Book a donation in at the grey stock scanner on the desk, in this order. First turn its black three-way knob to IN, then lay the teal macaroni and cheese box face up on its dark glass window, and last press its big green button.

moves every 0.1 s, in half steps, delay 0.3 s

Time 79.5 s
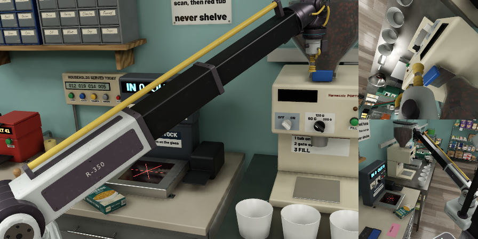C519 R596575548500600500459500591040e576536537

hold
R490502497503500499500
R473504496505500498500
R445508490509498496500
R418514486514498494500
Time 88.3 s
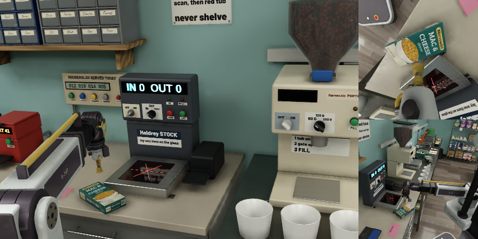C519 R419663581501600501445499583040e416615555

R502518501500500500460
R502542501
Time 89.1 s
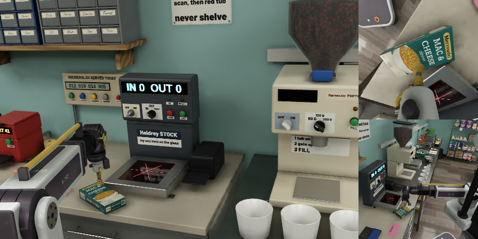C519 R419676581500600500445500583040e416626556

R500512500
hold
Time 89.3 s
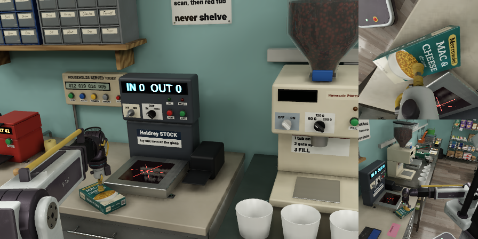C519 R419681581500600500445500583000e416630556

hold
R501498498
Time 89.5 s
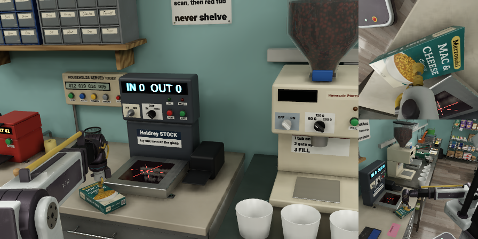C519 R419683581500600500445500583000e416632556

R501488498
R500468500
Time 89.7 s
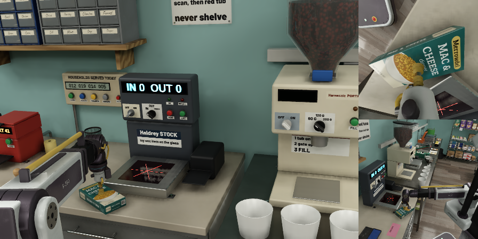C519 R419683581500600500445500583000e416632556

R500452500
R500436500
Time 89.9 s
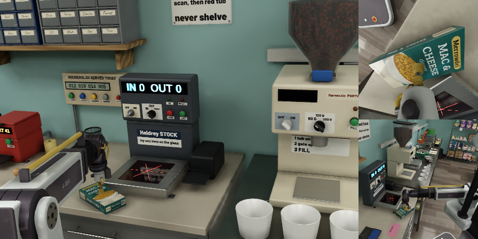C519 R419683581500600500445500583000e416632556

R500428500
R498440499
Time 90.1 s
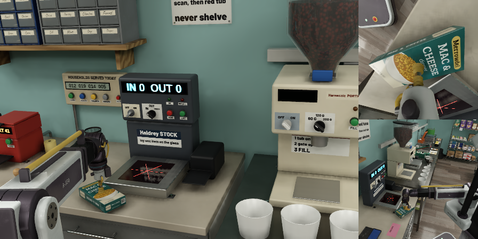C519 R419681581500600500445500583000e416630556

R500462500
R500484500
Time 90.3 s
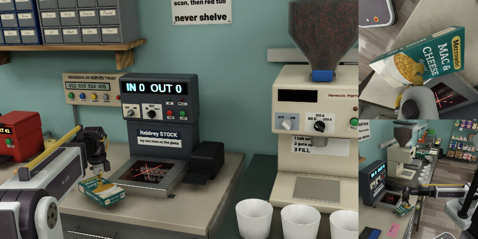C519 R419674581500600500445500583000e416624556

R500494500
hold
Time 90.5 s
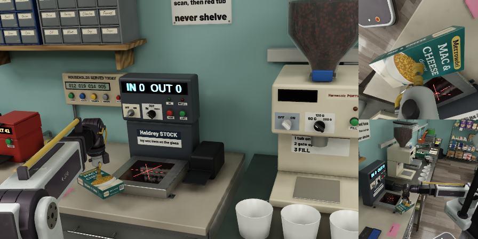C519 R419667581500600500445500583000e416619556

hold
R511498510500496500500
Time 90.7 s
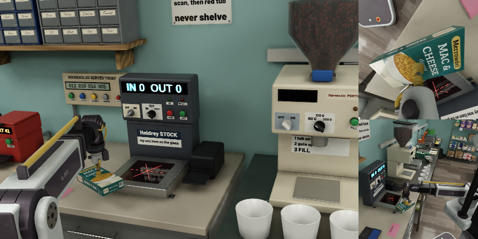C519 R419665581500600500445500583000e416617556

R525498521500492500500
R545498540500484500500
R559498556500478500500
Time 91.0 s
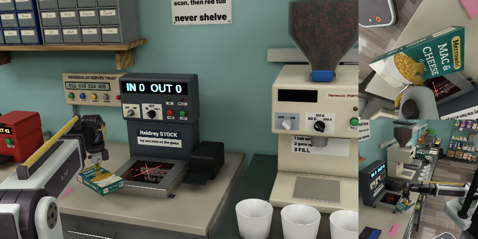C519 R419665581500600500445500583000e416617556

R570496566500476500500
R574496568500474500500
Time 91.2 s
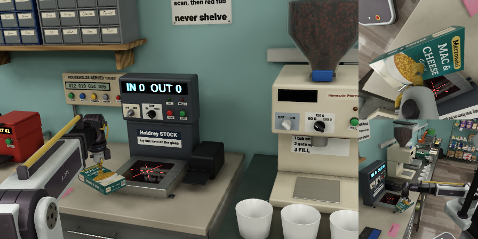C519 R421665583500600500443500582000e418617558

R574496568500474500500
R574498568500474500500
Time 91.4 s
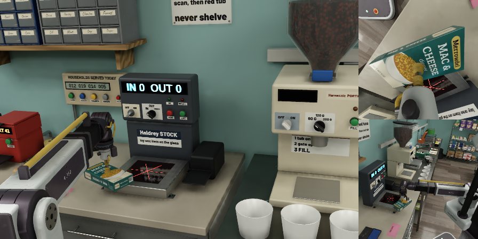C519 R427665589500600500436500577000e424617564

R573498570500474500500
R572498567501474498500
